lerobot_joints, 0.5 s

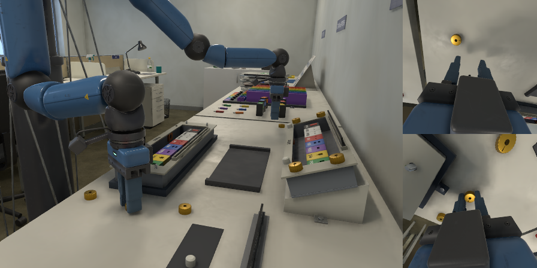R joints 18 -7 109 0 -101 -69, 375 -308 816, 1 0 -100, 78 -62 0, 24. L joints 24 39 51 0 -90 -18, 607 447 858, 0 0 -100, 11 -99 0, 44. Torso joints 713. Base. Camera 664 -804 1118, -27 92 -27, 96 28 2
{"right_j1.pos": 17.6, "right_j2.pos": -7.4, "right_j3.pos": 108.9, "right_j4.pos": 0.3, "right_j5.pos": -101.2, "right_j6.pos": -69.1, "right_grip.pos": 26, "left_j1.pos": 23.7, "left_j2.pos": 39.2, "left_j3.pos": 50.6, "left_j4.pos": 0.2, "left_j5.pos": -89.8, "left_j6.pos": -17.5, "left_grip.pos": 46, "t1.pos": 713.0, "forward.pos": 0.0, "left.pos": 0.0, "turn_left.pos": 0.0}

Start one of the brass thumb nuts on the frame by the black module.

{"right_j1.pos": 14.2, "right_j2.pos": -6.5, "right_j3.pos": 117.9, "right_j4.pos": 0.1, "right_j5.pos": -111.6, "right_j6.pos": -98.1, "right_grip.pos": 21, "left_j1.pos": 23.8, "left_j2.pos": 39.2, "left_j3.pos": 50.7, "left_j4.pos": 0.2, "left_j5.pos": -89.8, "left_j6.pos": -17.6, "left_grip.pos": 46, "t1.pos": 712.9, "forward.pos": 0.0, "left.pos": 0.1, "turn_left.pos": 0.0}
